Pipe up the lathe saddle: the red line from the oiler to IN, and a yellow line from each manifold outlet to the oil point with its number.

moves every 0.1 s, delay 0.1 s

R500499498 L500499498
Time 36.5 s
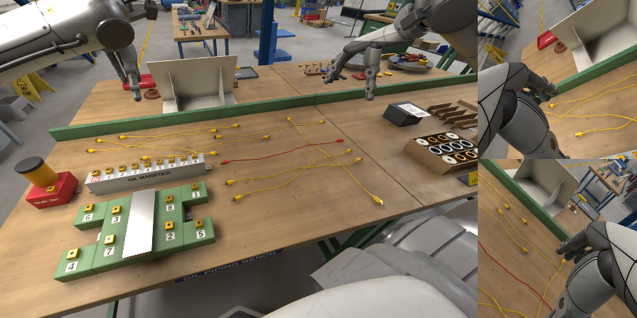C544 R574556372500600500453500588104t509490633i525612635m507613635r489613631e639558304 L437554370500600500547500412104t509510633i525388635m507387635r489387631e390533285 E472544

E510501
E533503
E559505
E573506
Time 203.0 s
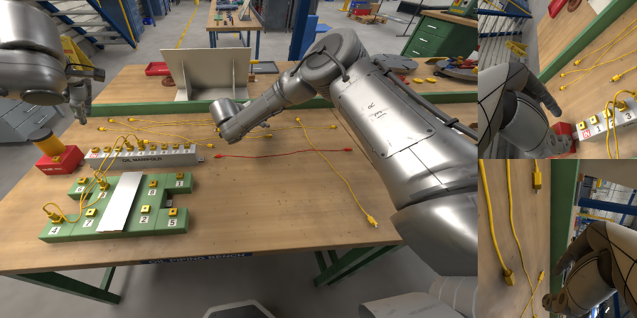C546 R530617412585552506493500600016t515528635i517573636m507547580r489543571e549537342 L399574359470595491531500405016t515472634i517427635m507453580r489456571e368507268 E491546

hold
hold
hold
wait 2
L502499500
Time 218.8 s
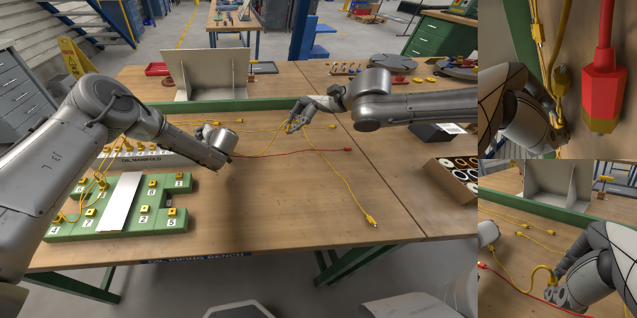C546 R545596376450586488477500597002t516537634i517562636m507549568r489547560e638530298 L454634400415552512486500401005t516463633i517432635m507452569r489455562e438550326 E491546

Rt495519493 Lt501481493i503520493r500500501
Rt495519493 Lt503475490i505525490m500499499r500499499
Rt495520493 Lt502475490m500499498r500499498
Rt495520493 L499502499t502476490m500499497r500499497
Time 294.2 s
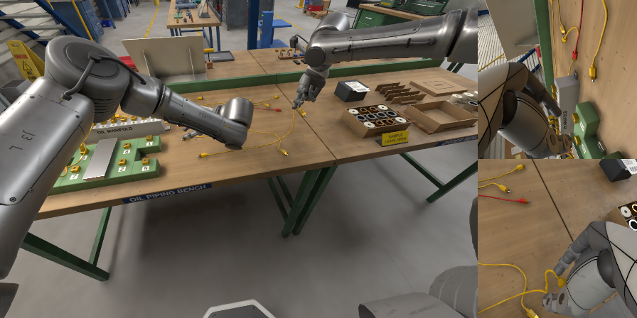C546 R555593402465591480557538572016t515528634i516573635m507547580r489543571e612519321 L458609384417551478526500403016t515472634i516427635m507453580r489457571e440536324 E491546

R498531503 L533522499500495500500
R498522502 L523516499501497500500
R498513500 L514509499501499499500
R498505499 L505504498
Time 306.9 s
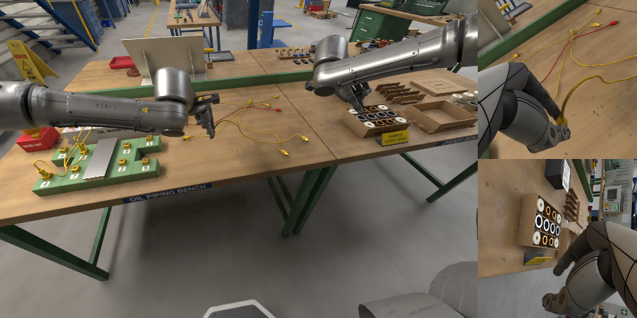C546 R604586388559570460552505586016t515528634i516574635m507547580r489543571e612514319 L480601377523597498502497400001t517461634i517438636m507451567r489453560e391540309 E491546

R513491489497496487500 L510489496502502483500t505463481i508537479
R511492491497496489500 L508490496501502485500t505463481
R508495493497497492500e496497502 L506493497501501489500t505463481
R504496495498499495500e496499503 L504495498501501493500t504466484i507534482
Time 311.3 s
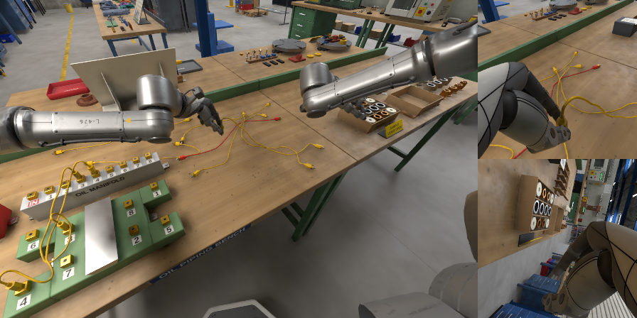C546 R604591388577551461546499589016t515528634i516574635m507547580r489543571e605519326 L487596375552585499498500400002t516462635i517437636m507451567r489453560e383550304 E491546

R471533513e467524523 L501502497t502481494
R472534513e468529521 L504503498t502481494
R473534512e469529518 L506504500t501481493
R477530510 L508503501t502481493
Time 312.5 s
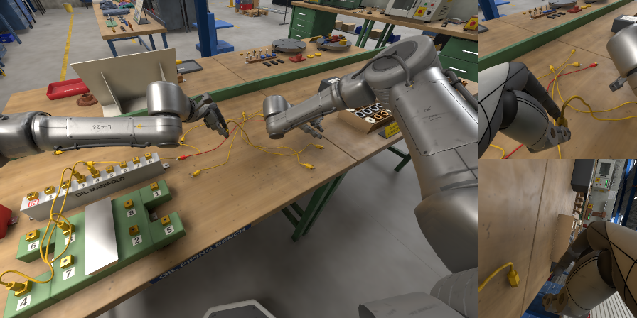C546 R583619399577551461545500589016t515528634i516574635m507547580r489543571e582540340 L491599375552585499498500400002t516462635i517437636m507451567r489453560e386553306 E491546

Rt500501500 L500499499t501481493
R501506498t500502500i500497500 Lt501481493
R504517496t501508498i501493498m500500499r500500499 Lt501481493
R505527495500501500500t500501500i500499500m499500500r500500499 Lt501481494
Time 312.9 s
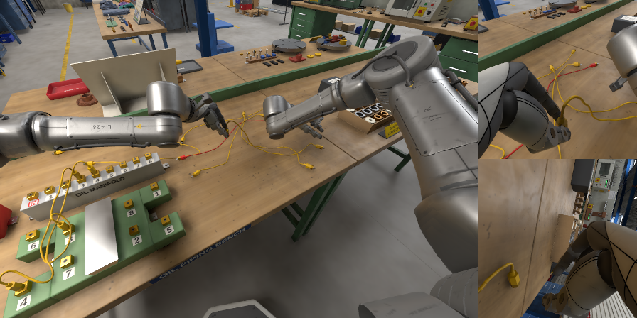C546 R583620399577552462545500589015t515529634i516573635m507547580r489543571e582540340 L491599375552585499498500400002t516462635i517437636m507451567r489453560e386553306 E491546

R504532496t500504499i500497499e492523503 Lt501481494
R503528497t501512497i502489497m500500498r500500498 Lt501481494
R501518498t499500500i500501500m501500500r500500501 Lt501481493
R500508498t500506498i500495499m500500499r500500499 Lt501481493
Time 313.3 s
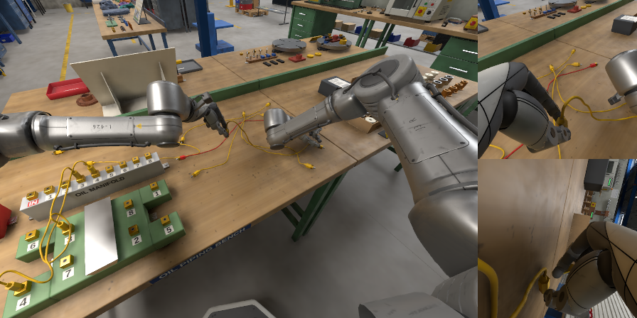C546 R585633397576551461546500589004t516536633i518566634m506547580r489543570e580548341 L491599375552585499498500400002t516462635i517437636m507451567r489453560e386553306 E491546

Rt498492502i498507503m500500501r500500502 Lt501481493
R500501499t499492502i499505502r500500501 Lt501481493i504520492
Rt498491502i499506502m500500501 Lt501481493
Rt499494501i499505501 Lt501481494
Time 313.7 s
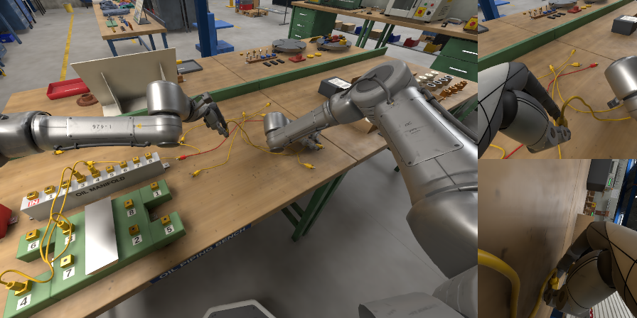C546 R585635397576551461546500589010t516532634i516569635m507547580r489543571e580550342 L491599375552585499498500400002t516462635i517437636m507451567r489453560e386553306 E491546

Rt500499500 Lt501481493
R501501499t500502499 Lt501481493
Rt501504499i500502500 Lt502481493
Rt501507500i500496500 Lt502481493
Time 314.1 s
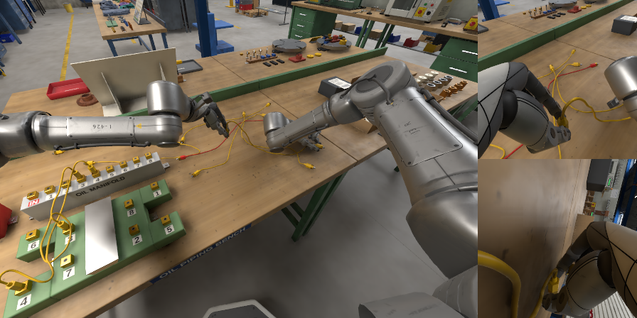C546 R585635398576551461546500589014t515528635i516570636m507547580r489543571e580550342 L491599375552585499498500400002t516462635i519438636m507451567r489453560e386553306 E491546

Rt501505500i501495500 Lt502481493
Rt501505500i501494500 Lt502481493
Rt501507499i501492499 Lt502481494
Ri501492499
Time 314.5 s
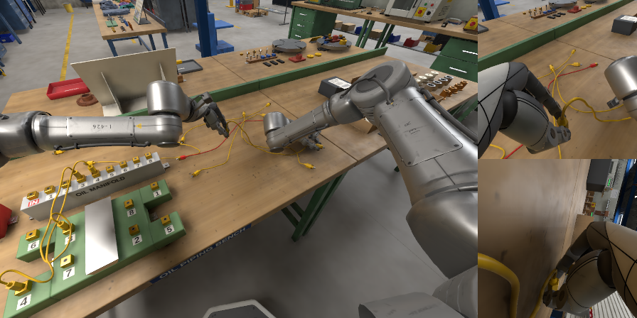C546 R585635398576551461546500589009t515532635i516568636m507547580r489543571e580550342 L491599375552585499498500400002t516462635i519438636m507451567r489453560e386553306 E491546

Rt501506499i501491499
Rt500503500i501492499
Rt501508498i502490497r500500499
Rt502518494i504480492m500500497r500500497
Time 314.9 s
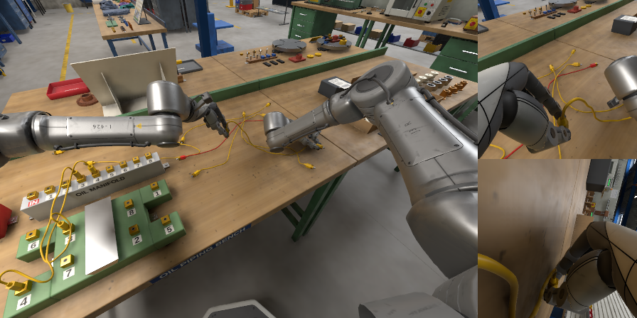C546 R585634398576551461546499589004t516535635i517565637m507547580r489543571e580550342 L491599375552585499498500400002t516463635i520438636m507451567r489453560e386553306 E491546

Rt503528488i506471486
Rt503528488i506470485m500500496r500500497
Rt503527489i506470486m500500497r500500497
Rt503527489m500500497r500500497
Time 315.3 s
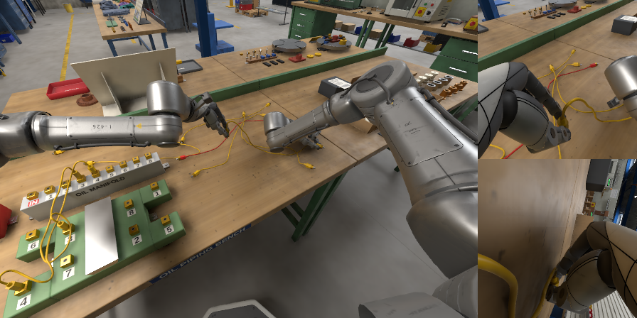C546 R585634398576551461546499589001t517538634i517563636m507547577r489543568e580550342 L491599375552585499498500400002t516463635i520438636m507451567r489453560e386553306 E491546

Rt503527489m500500497r500500497
Rt503527489m500500497r500501497
R500500498t504533485i508464481m500500497r500501497 Lt505480493
R500498498t504535483i508463479m500500497r500501497
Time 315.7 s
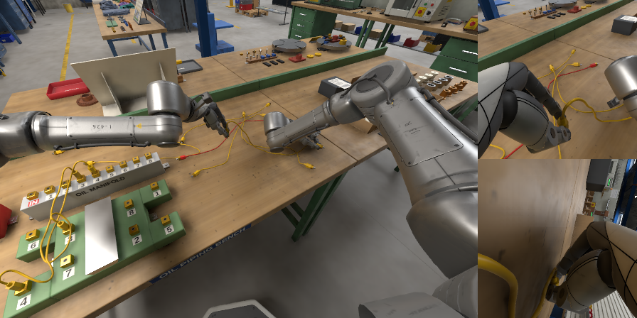C546 R585634398576551461546499589001t517538634i517563636m507548573r489544564e580550342 L491599375552585499498500400002t516463635i520438636m507451567r489453560e386553306 E491546

R499491498t504535483i508462479m500500497r500501498 Lt505480493
R498483498t504535483m500500497 L499498498t505480493
R494475498500499503500t503528488i506469485m500501497r500501499 L496494497t506480493
R487471499500497506500t501520493i504477490r500501498 L493490496t506480493
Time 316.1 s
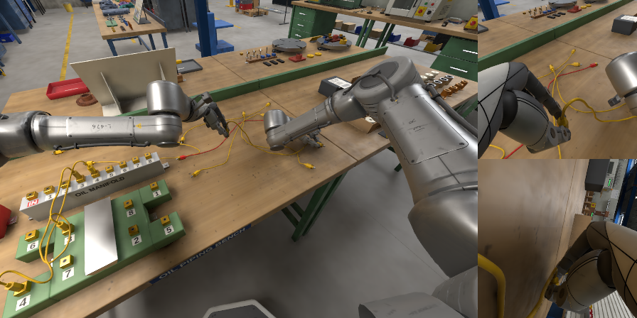C546 R584631397576552461546500589000t517539634i517562636m507548569r489545561e581547341 L491599375552585499498500400002t516462635i520438636m507451567r489453560e386553306 E491546

R477471500499495509500t501516495i503481493e501477498 L489485494t506480493
R469473501498494512500t501516494r500501499e501478497 L484480492500499500500t506481493
R464474501498493515500t501517494r500501500e503479496 L481476491500498500500t506480493
R462475501499492516500t502521492i503477490e503481496 L481474491t506481493
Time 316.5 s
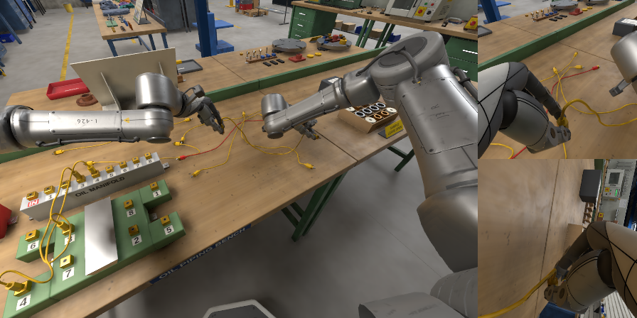C546 R575620398572561465539507592002t516538634i518562636m507549567r489546559e583537339 L487593373552585500499500400002t516462635i520438636m507451567r489453560e382549302 E491546

R462476500499491517500t503525490i505474488r500500501e503483496 L481474491500499501500t507481493
R462476501498491517500t503528488i500471485e504484495 L480474491500499501500t507481493
R462476501498491517500t504530487i495469483 L480474491500499500500t507481493
R462476501499492517500t505534484i504465480 L480474491500499500500t507481493
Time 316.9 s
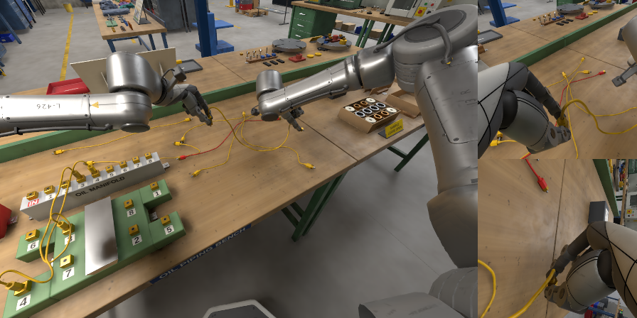C546 R558611399559576472523517596001t517538634i520562636m507549567r489547560e586528337 L478582369552586501501500400002t516462634i520438636m507451567r489453560e376540296 E491546

R463478501499492516500t506536482i507464480 L481475491500499500500t507481494
R465479501499492515500t506536482 L482476492t507481494
R466479501498492516500t506536482 L482476492499499500500t508481494e492482484
R465477502498492517500t506536482 L482475491t508480493i501519492e492480482
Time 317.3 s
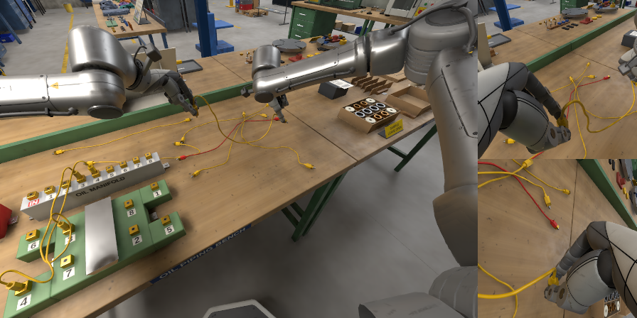C546 R541602400543588477506522597001t517538634i517561636m507549567r489547560e588524335 L470572366552585502503501400002t516462635i520438636m507451567r489453560e370533288 E491546

R463476502499491517500t506536483 L481474490500499501500t508480493
R462477501499491517500t506536483e496497501 L481474491500498501500t508480494i501519493
R463478501499491517500t506536483e496498501 L481474491t508480493i502518493
R463478502499491517500t506536482 L480474491500499500500t508480493i503518493
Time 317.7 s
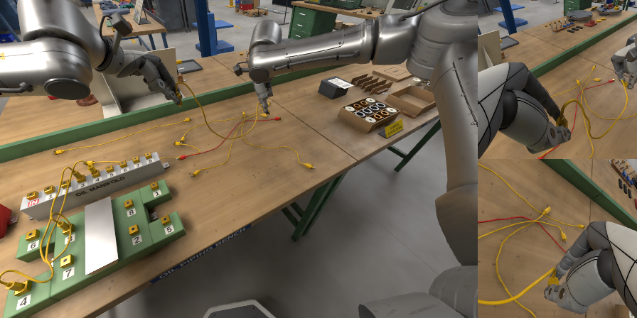C546 R524592401523595479488524596001t517538634i517562636m507549567r489547560e588522335 L461561363552586503505500400002t516462635i517438636m507451567r489453560e366525279 E491546

R463478502498492517500t506536482 L480474491500499500500t508481494
R463478502498492517500t506536482 L481473492500499500500t508481494
R465480502499492516500t506536482 L483476492500499500500t508481494
R469482502499492514500t506536483 L485478492500499500500t508481493
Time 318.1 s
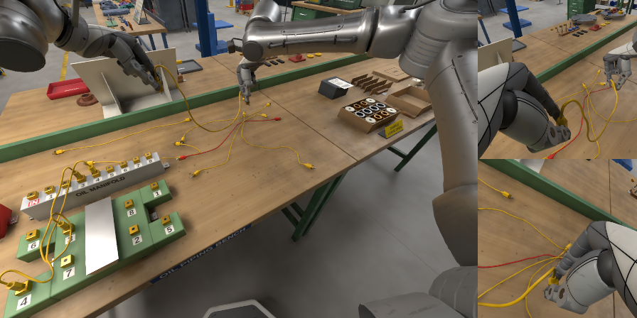C546 R507583402502598478469521593001t517538634i517562636m507549567r489547560e586523336 L453550359552586504507500400002t516462635i517437636m507451567r489453560e363519270 E491546

R477486501499494511500t506536483 L488483493t508481493
R485490501500497508500t505532485i507467483 L492488496t508481493
R492495500500498505500t505529488i506470486e495502502 L497493497t508482494
Rt504521492i504478491m500500499r500500499 L500497498t508482494i503519493
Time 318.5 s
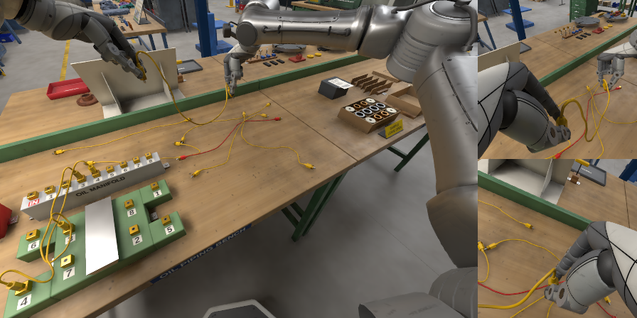C546 R495577403488596477458516589001t517538634i517562636m507549567r489547560e584525337 L447543357552585504508500400002t516462635i517437636m507451567r489453560e362517265 E491546

Rt503517495i503482493 Lt508482494
Rm499500500 L501499499500499500500t508482494
Rm500500501 Lt508482494
L501499499t508482494
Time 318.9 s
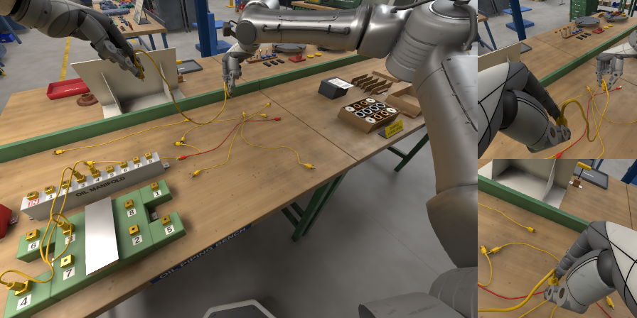C546 R494577403486596476457516589002t516537634i517562636m507549566r489547559e583525337 L446542357552585504508500400002t516462635i517437636m507451567r489453560e361517264 E491546

Lt508482494
Lt508482494
Lt508482494
R502499498 L503499499t508482494
Lt507482494
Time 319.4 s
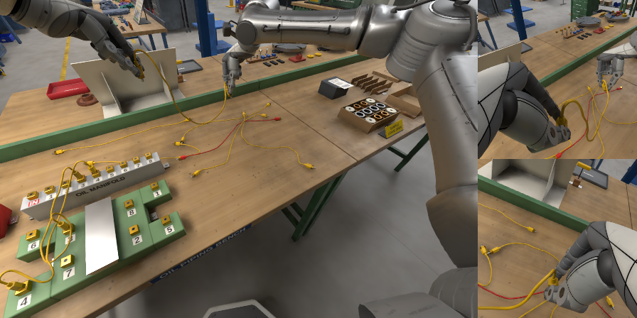C546 R494577403486596476457516589002t516537635i517562636m507549567r489547559e583525337 L447542357552585505509500400002t516462635i517437636m507451567r489453560e362517264 E491546

R502499499 Lt507482494
Lt507482494
Lt507482494
Lt507482494 B500500501
Lt507482494 B498498509
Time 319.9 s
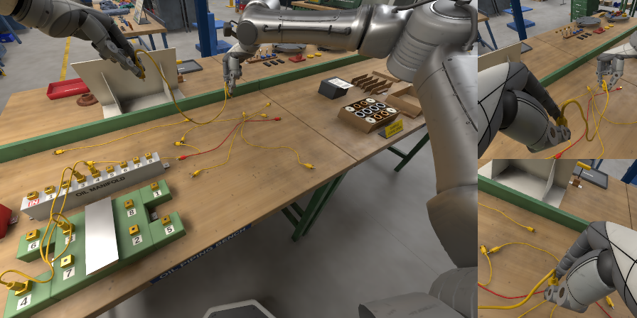C546 R495577403486596476457516589002t516537635i517562636m507549567r489547559e584525337 L447542357552585505508500400002t516462635i517437636m507451567r489453560e362517265 E491546

Lt507482494 B496495523
Lt507482494 B493492539
Lt507482494 B491489551
Lt507482494 B489487561
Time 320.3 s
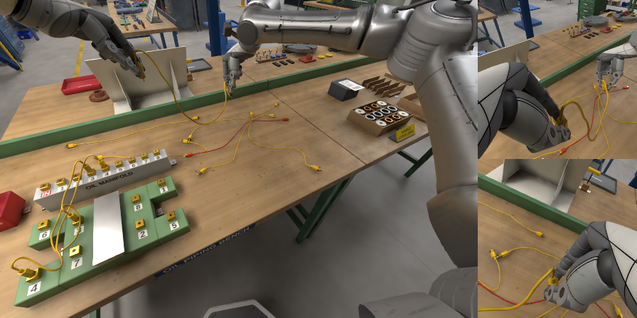C546 R495577403486596476457516589002t516537635i517562636m507549567r489547559e584524336 L447542357552585504508500400002t516462635i517437636m507451567r489453560e361517264 E491546

R501499498 Lt507482494 B488485568
Lt507482494 B487484571
Lt507482494 B487485569
Lt507482494 B488486565
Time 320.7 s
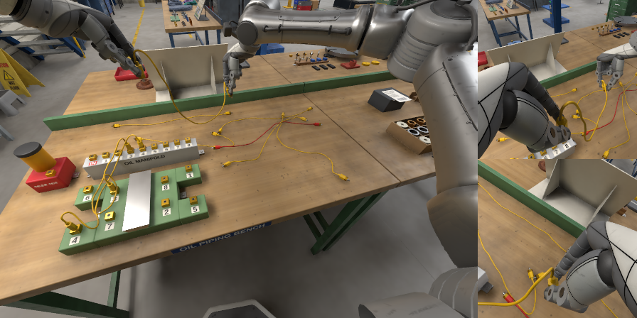C546 R495577403486596476457516589002t516537635i517562636m507549567r489547559e584525337 L447542357552585505508500400002t516462635i517437636m507451567r489453560e362517265 E491546

Lt507482494 B490488557
Lt507482494 B492490546
Lt507482494 B494493533
Lt507482494 B497496517
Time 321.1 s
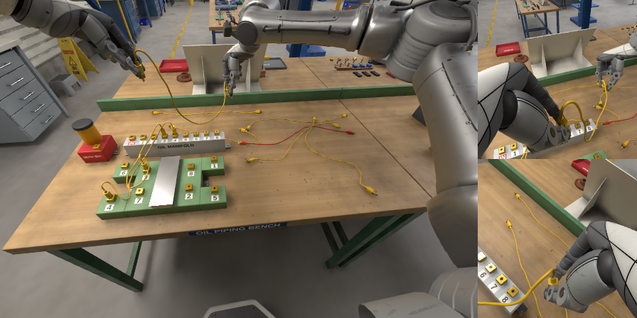C546 R495577404487596476457516589002t516537635i517562636m507549567r489547559e584525338 L447542357552585505509500400002t516462635i517437636m507451567r489453560e362517265 E491546

Lt507482494
Lt507482494
Lt507482494
Lt507482494
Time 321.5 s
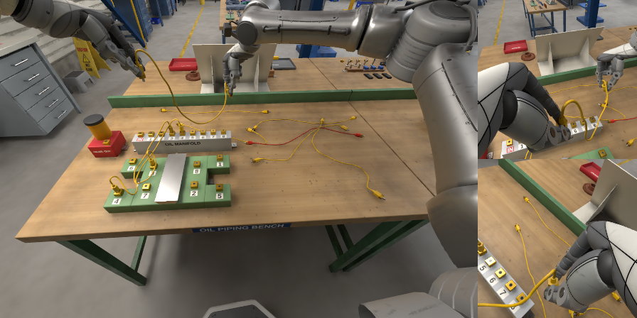C546 R495577403486596476457516589002t516537635i517562636m507549567r489547559e583525337 L447542357552585505509500400002t516462635i517437636m507451567r489453560e362517265 E491546

Lt507482494
Lt507482494
Lt507482494
Lt507482494
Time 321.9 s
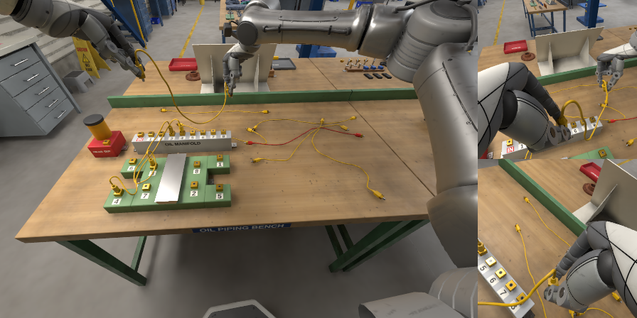C546 R495577403486596476457516589002t516537635i517562636m507549567r489547559e584525337 L447542357552585505508500400002t516462635i517437636m507451567r489453560e362517265 E491546

L501499499t507482494
Lt507482494
Lt507482494
Lt507482494
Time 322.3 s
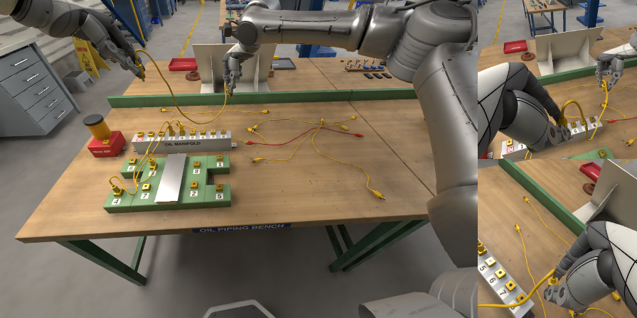C546 R495577403486596476457516589002t516537635i517562636m507549567r489547559e584525337 L447542357552585505508500400002t516462635i517437636m507451567r489453560e362517265 E491546

Lt507482494
R501501499500499501500 Lt507482494
R501505499500499503500 Lt507482494
R502513499500497506500 L501499499500499500500t507482494
R503521500499495509500 L502499499500498500500t507482494
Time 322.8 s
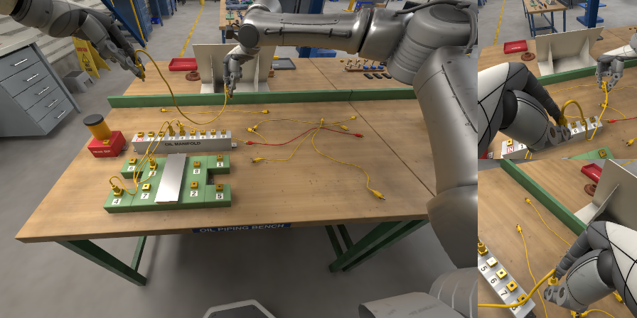C546 R494579403484596476455515588002t516537635i517562636m507549567r489547559e585526337 L447542357552585505509500400002t516462635i517437636m507451567r489453560e362517265 E491546

R504528500499494512500t504520492i504480492r500500501 L502499499500497500500t507482494
R504533500499493514500 L502499499500497501500t507482494
R503533500499492515500 L502499499500497501500t507482494
R503530500499493514500t504522491i502475489e507534501 L502499499500497500500t507482494
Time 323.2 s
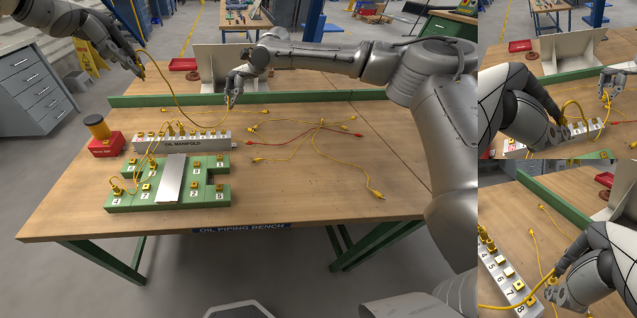C546 R495591404470591472445507583001t517538634i520562636m507549567r489547560e591538338 L447542357551586507513500401002t516462635i517437636m507451567r489453560e362517265 E491546

R502524500499495510500t505526490i503472487 Lt507482494
R501514499499497507500t505529487i503469484 L500498498500499500500t507482494i504520492
R500506499t506533485i506466482 L500498498t507482494
Rt505525490i505474488 Lt506482494
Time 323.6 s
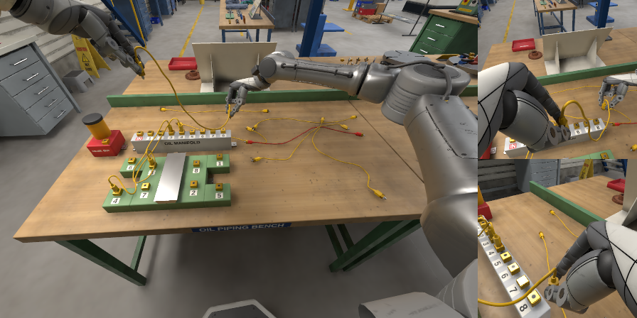C546 R495599404460586468439500579001t517538634i517562636m507549567r489547560e594548337 L447541357551586508515500401002t516462635i518437636m507451567r489453560e362516265 E491546

Rt504517494i503482493m500500499r500500499 Lt507482494
Rt504517494 Lt507482494
Rt504517494 Lt507482494
Rt504517494m500500501 Lt507482494
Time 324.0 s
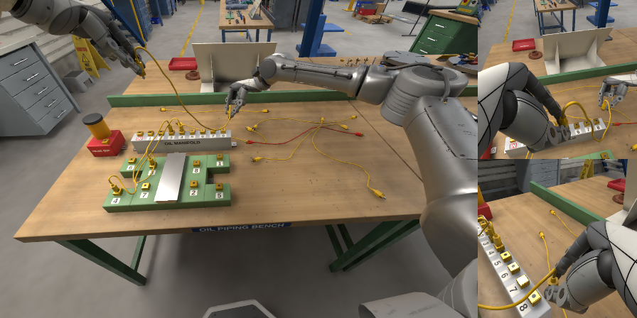C546 R495599404460586468439500579001t516538634i519562636m507549567r489547559e594549337 L447541357551586508515500401002t516462635i519437636m507451567r489453560e362516265 E491546

Lt507482494
Lt507482494
R500499498 Lt507482494
Rt505517494r500500501 Lt508482494
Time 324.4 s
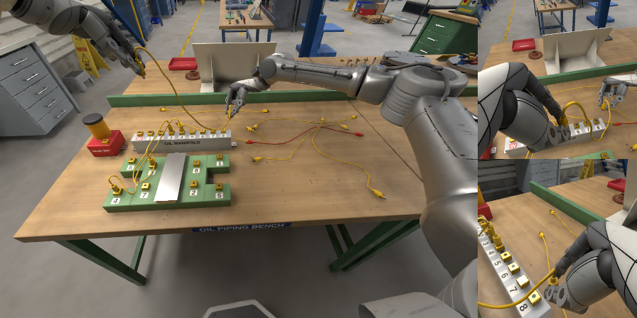C546 R495599404460586468439500579001t516538634i519562636m507549568r489547559e594549337 L447541357551586508515500401002t516462635i519437636m507451567r489453560e362516265 E491546

Rt505517494 Lt508482494
Rt505517494 Lt508482494
Rt505517494 Lt508482494
R499500498501499501500t505517494 Lt508482494
R494504493501499502500t505517494 Lt508481494
R489509489502500503500t505517494 Lt509481493
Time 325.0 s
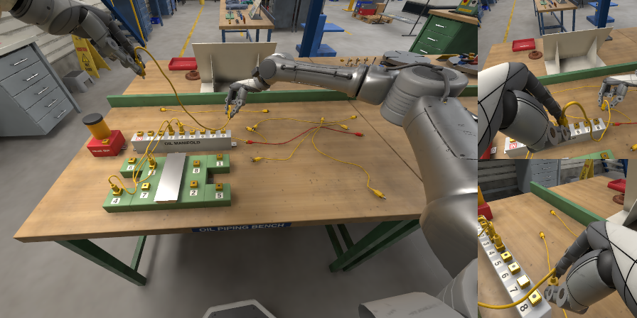C546 R494600404459586468438500579002t516538634i519562636m507549568r489547560e594549337 L447541357551586508515500401002t516462635i519437636m507451567r489453560e362516265 E491546

R486511487502500503500t506517494 Lt509481493
R487511488502500503500t506517494 Lt509481493i501520492
R493509492t506517494 Lt509482494
R499507497t506517494 Lt509481494i502519493
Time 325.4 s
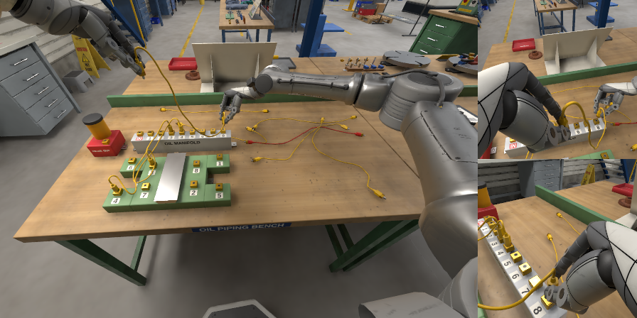C546 R489604399456585470438495578002t516538634i519562636m507549568r489547560e594552337 L447541357551586508515500401002t516462635i518437636m507451567r489453560e362516265 E491546

R501506499t506517494 Lt509481494
R501506499t506517494 Lt509481494
R500505498t506517494 Lt509482494
R500503498t506517494 Lt509482494
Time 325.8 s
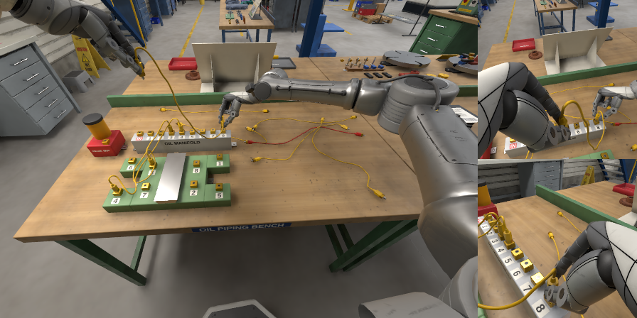C546 R488607399455585471438495578002t516538634i519562636m507549568r489547560e594554337 L447541357551586508515500401002t516462635i517437636m507451567r489453560e362516265 E491546

Rt507519494i502480492 Lt509482494
R501502499t507523492i503476490 Lt509482494
Rt508526489i504473487 Lt509482494
Rt508530487i506470486 Lt509482494
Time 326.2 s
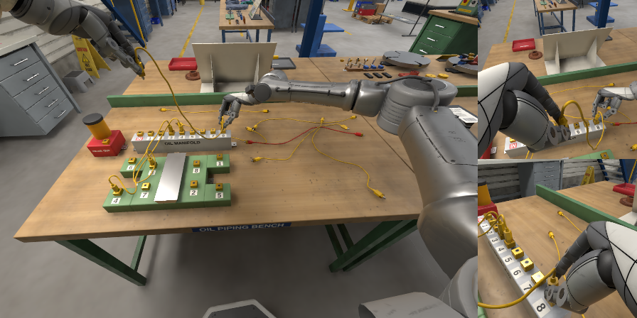C546 R488608399455585471438494578001t516538634i517562636m507549568r489547560e594555338 L447541357551586508515500401002t516462635i517437636m507451567r489453560e362516266 E491546

Rt508534484i507466482 Lt508482494
Rt509536482i508464480 Lt508482494
Rt509536482 Lt508482494
R501504499t509535482 Lt508482494
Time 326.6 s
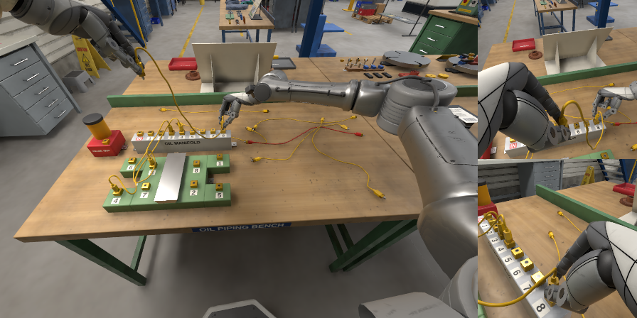C546 R488608399455585471438494578000t517539634i517562636m507549568r489547560e594555338 L447541357551586508515500401002t516462635i517437636m507451567r489453560e362516266 E491546

R501507499t508535482 Lt508482494
R501509498 Lt508482494
R501510498 Lt508482494
R501511499t508534483 Lt508482494
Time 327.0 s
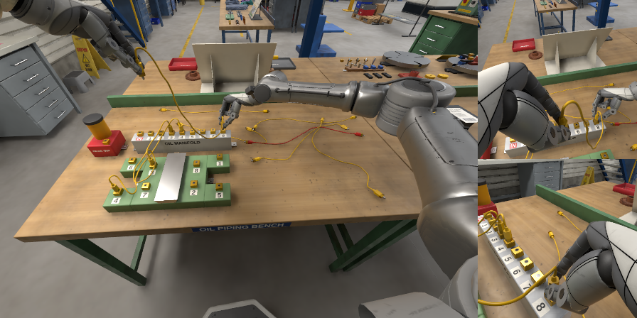C546 R488609399455585471438494578000t517539633i517562636m507549568r489547560e594555338 L447541357551586508515500401002t516462635i517437636m507451567r489453560e362516266 E491546

R501513499 Lt508482494
Rt504534483i508462479 Lt508482494
Rt504533484 Lt508482494
Rt504533484 Lt508482494
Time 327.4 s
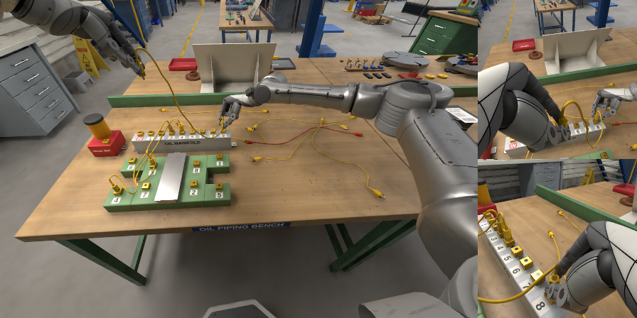C545 R488609400455584471438493578000t517540633i517563636m507549568r489547560e594556338 L447541358551586508515500401002t516462635i517437636m507451567r489453560e362516267 E491546

Rt504533484 Lt508482494
Rt504533484 Lt508482494
R501512497t504533484 Lt508482494
R502512496t504533484 Lt508482494
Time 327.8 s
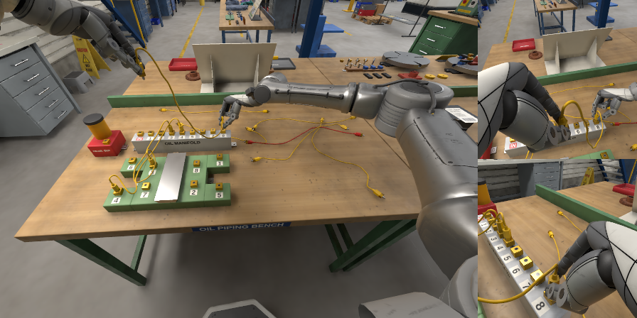C545 R488609400455584471438494578000t517540633i517563636m507549568r489547560e594556338 L447541358551586508515500401002t516462635i517437636m507451567r489453560e362516267 E491546

R502513497t504533484 Lt508482494
R501514497t504533484 Lt508482494
R501515497t504533484 Lt508482494
R501516497t504533484 Lt508482494
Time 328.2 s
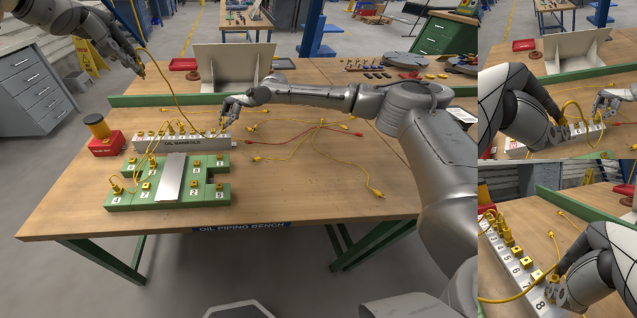C545 R488609400454584472438493579000t517541633i517564636m507549568r489547560e594556338 L447541358551586508515500401002t516462635i517437636m507451567r489453560e362516267 E491546

Rt504533484 Lt508482494
Rt504533484 Lt508482494
Rt504533484 Lt508482494
Rt504533484 Lt508482494
Rt504533484 Lt508482494
R501508498t504533484e496499502 Lt508482494
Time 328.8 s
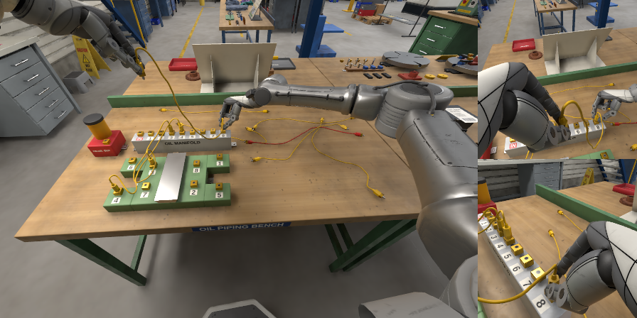C545 R488610400454584472438493578000t517541633i517563636m507549568r489547560e594557338 L447541358551586508515500401002t516462635i517437636m507451567r489453560e362516267 E491546

R501504498t504533484 Lt508482494
R501503498t504533484 Lt508482494
R501503498t503524490i505472487 Lt508482494
R501503498500500499500t500507498i501491498 Lt508482494
